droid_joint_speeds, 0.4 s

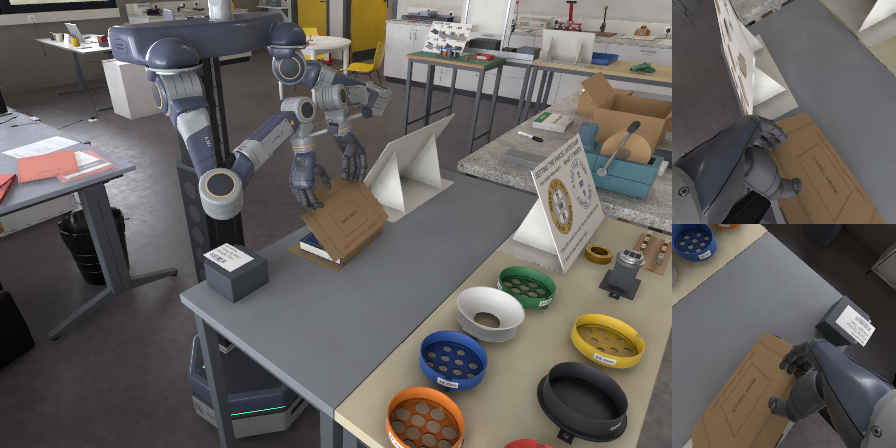R joints 19 56 -78 114 48 -115 171, 375 -17 190, 17 55 -82, 11 -84 -54, 45, tips 15 17 124, 21 76 125, 4 77 125, -12 78 122, -29 80 109. L joints 40 68 -90 123 56 -111 167, 375 130 190, 19 -42 -89, -9 -91 41, 60, tips 15 -9 125, 21 -85 125, 4 -85 125, -12 -83 121, -30 -88 109. Torso joints 705. Base. Camera 1012 -898 730, -48 72 -50, 83 56 1

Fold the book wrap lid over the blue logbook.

[0.20, -0.35, -0.38, -0.06, -0.10, 0.18, -0.01, 0.54, 0.000, 0.000, 0.000, 0.000, 0.000, 0.000, 0.000, 0.000, 0.000, -0.003, -0.001, -0.001, 0.000, 0.000, 0.000, 0.17, -0.28, -0.47, -0.06, -0.14, 0.21, 0.00, 0.37, 0.000, 0.000, 0.000, 0.000, 0.000, 0.000, 0.000, 0.000, 0.000, -0.002, -0.003, -0.001, 0.006, 0.001, 0.002, 0.003, 0.000, 0.000, 0.000]
